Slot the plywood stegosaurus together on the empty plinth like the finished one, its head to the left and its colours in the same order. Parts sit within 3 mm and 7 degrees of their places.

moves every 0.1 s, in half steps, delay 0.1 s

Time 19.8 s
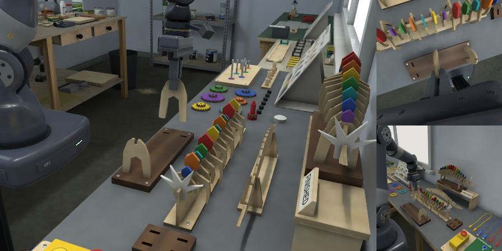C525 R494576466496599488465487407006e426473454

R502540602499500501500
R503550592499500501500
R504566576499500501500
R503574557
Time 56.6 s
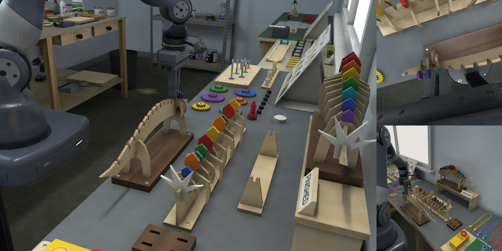C525 R493588488500600500465500406005e432476462

hold
hold
hold
hold
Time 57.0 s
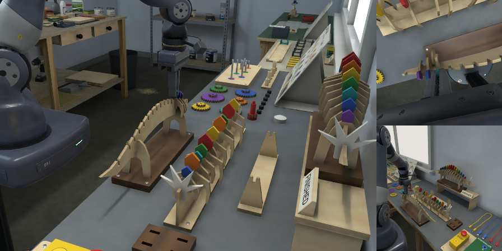C525 R493588488500600500465500406005e432476462

hold
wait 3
R499500499500500500510
hold
hold
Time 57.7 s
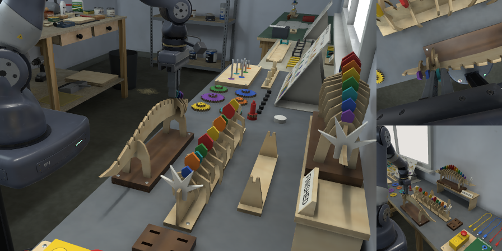C525 R493588488500600500465500406014e432477462

hold
R499494499
R499476499
R500454497
R498434496
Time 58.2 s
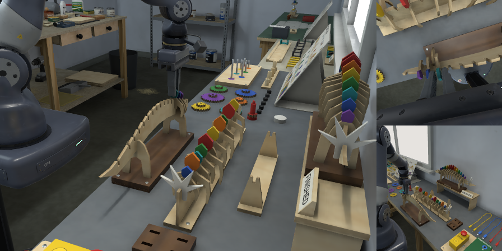C525 R493586488500600500465500406015e431476462

R501428496
R520446483
R542478468
R564510456
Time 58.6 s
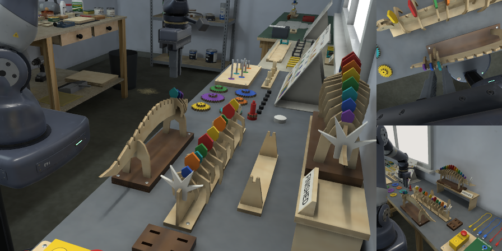C525 R495573486501600500465500406015e426474459

R577530448
R582538442
R581538444
R577536445
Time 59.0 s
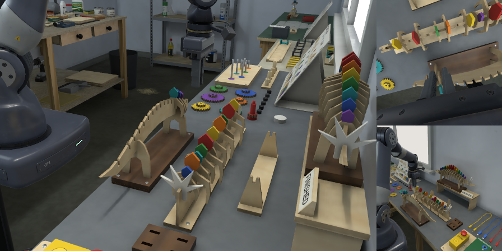C525 R511578476500600500465500406015e439479458

R568534451
R544532467
R519528485
R504514496
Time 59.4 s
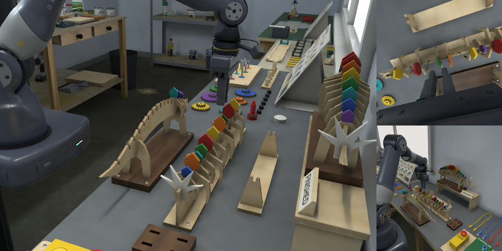C525 R525586466500600500465500406015e452487455

hold
hold
hold
hold
R499514499
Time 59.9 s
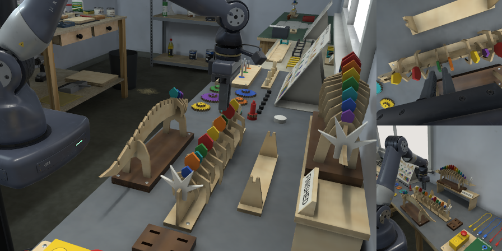C525 R526588466500600500465500406015e453488455

R499528499
R497536500
R497538500
R499532499
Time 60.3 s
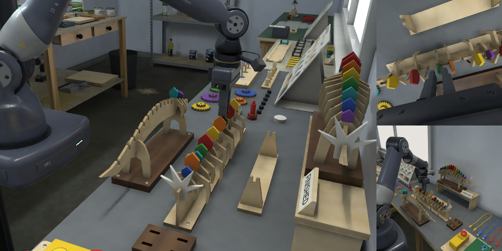C525 R526593466500600500465500406015e455489455

R499520499
R497508497
hold
hold
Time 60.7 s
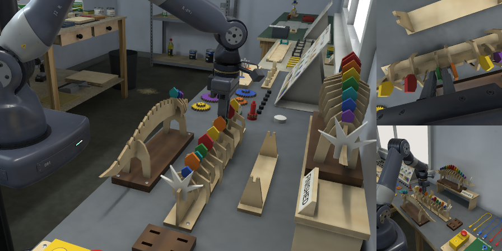C525 R526598466500600500465500406015e458491456

R497498500500500500485
hold
hold
R499498499
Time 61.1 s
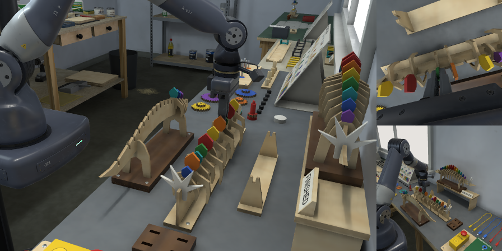C525 R526598466500600500465500406005e458491456

hold
hold
R499478499
R499452499
R499424499
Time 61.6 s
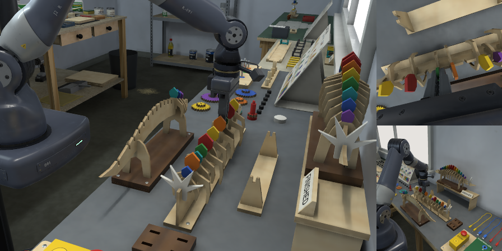C525 R526597466500600500465500406005e457491456

R494406500
R483406504
R468416511
R443436524
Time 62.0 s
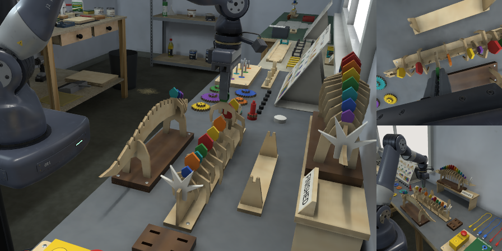C525 R525579466500600500465500406005e449485455

R421454533
R409464541
R407472540
R407482540
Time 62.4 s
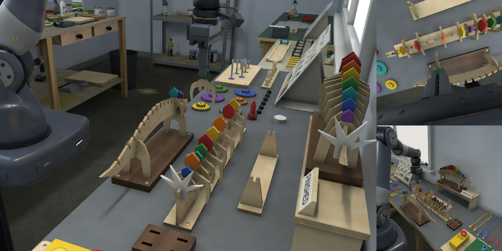C525 R510567473501600500465500406005e434476456

R414496538
R439524526
R465546514
R487550505
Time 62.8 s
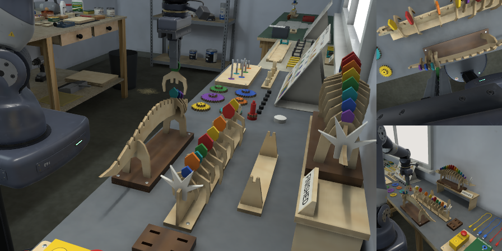C525 R492567481500600500465500406005e421472456

R496538502
R499520499501500499500
hold
hold
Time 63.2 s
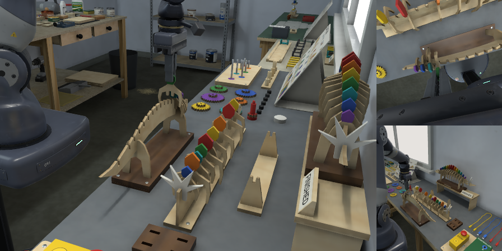C525 R491576482500600500465500406005e423473457

hold
R499506499
R499512499
R499518499
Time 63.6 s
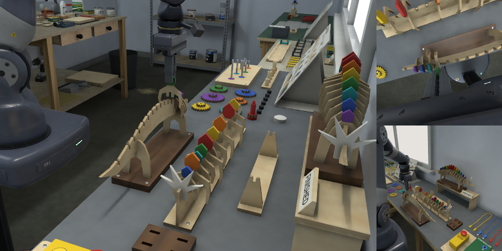C525 R491577482500600500465500406005e424473457

R499522499
R499526499
R499526499
R499522499
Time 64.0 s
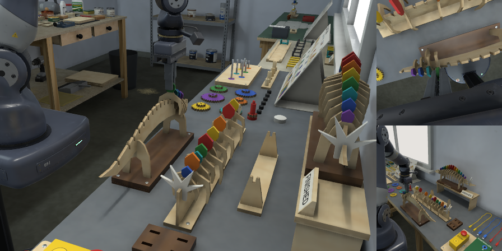C525 R491582482500600500465500406005e426474458

R499518499
hold
R499502499
hold
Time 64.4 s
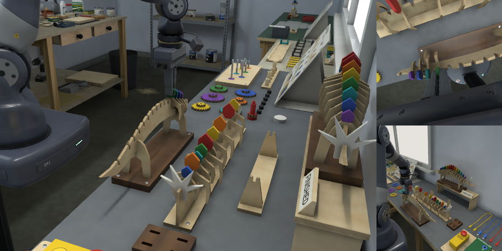C525 R491585482501600500465500406005e428474459

hold
hold
hold
hold
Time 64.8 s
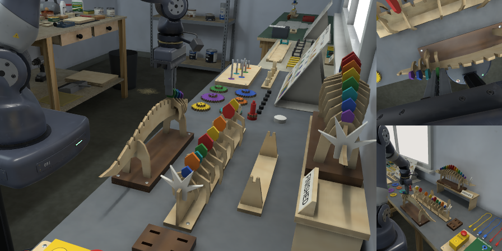C525 R491585482501600500465500406005e428474459

hold
hold
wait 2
R499500499500500500510
hold
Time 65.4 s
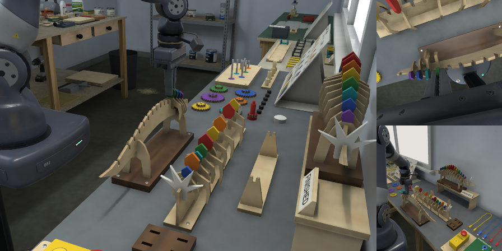C525 R491585482501600500465500406005e428474459

hold
hold
R500496497
R500478497
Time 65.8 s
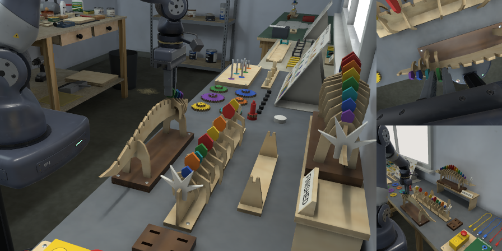C525 R491585482500600500465500406015e428474459

R499458499
R499436499
R501428499
R519444503
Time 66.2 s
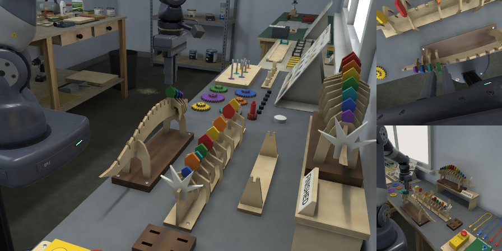C525 R491575482501600500465500406015e424473457

R542472511
R567502515
R586524519
R593534522
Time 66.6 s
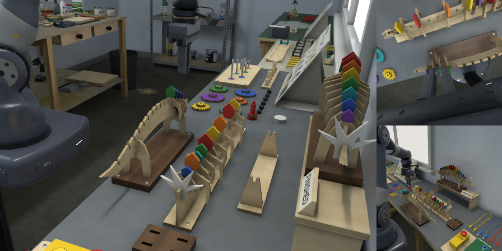C525 R502571485500600500465500406015e428474458

R593534522
R592534521
R589534521
R582532520
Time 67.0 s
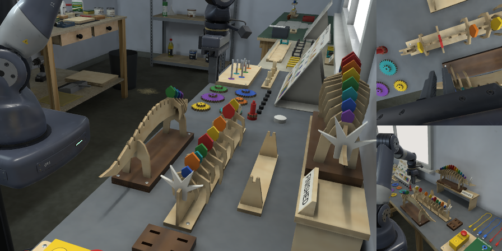C525 R523579490500600500465500406015e447485464

R573530518
R547528511
R520526505
R503514500
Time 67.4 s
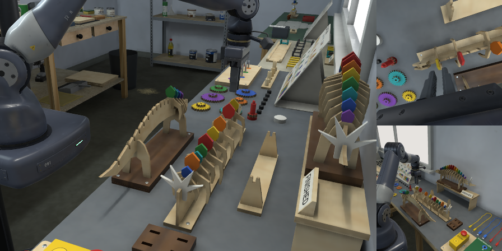C525 R536586494500600500465500406015e461497468

hold
hold
hold
R499512499
R499528499
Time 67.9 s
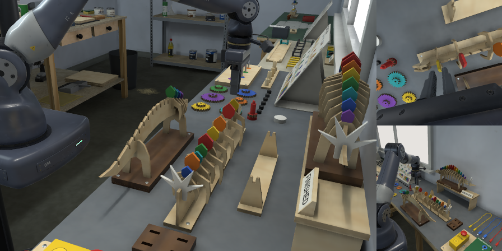C525 R537587494500600500465500406015e462498468

R497536500
R497538500
R497530500
R499520499
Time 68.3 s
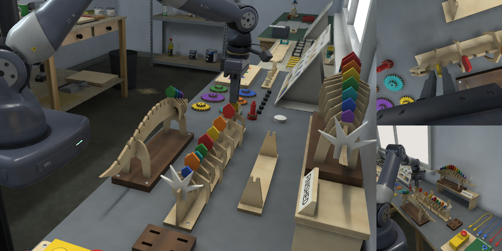C525 R537594494500600500465500406015e464501469

hold
R499502499
R499498499500500500485
hold
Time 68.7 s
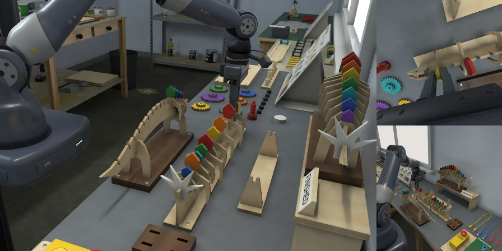C525 R537597494500600500465500406015e465502469

hold
hold
hold
hold
R497478500
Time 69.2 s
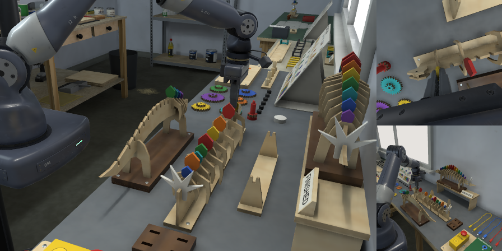C525 R537597494500600500465500406005e465502469

R497454500
R497428497
R494412497
R480410492
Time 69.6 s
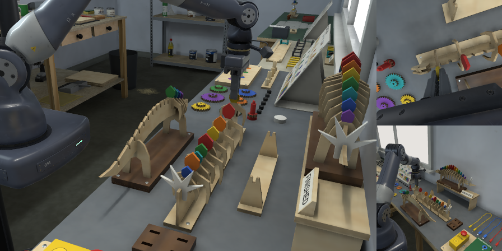C525 R537588494500600500465500406005e462499469

R461418486
R438432476
R421442471
R412448469
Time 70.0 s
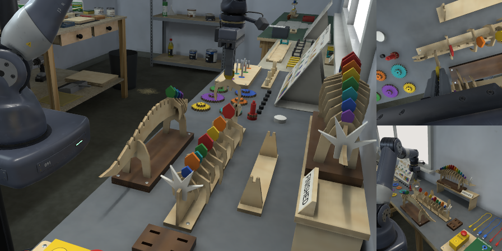C525 R529571491501600500465500406005e452488465

R415452469
R414454467
R411456467
R409462466
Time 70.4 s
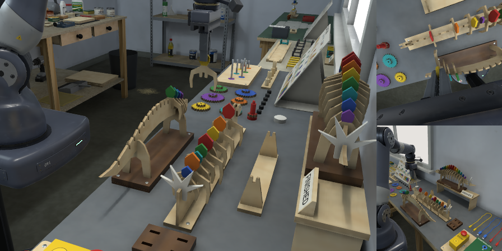C525 R511560484501600500465501406005e433476459

R411476467
R425506472
R444536479
R473562489
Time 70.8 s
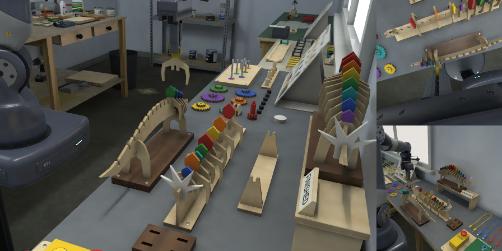C525 R492556478501600500465501406005e416470453

R491574495
R499564499
R499542499
R499518499
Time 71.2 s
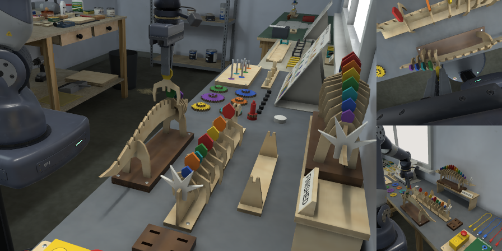C525 R489571476500600500465500406005e418471454

hold
hold
R500504500
R500512500
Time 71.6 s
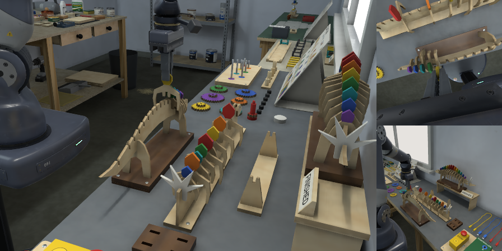C525 R489573476500600500465500406005e419471454

R500518500
R499522499
R499526499
R500526497
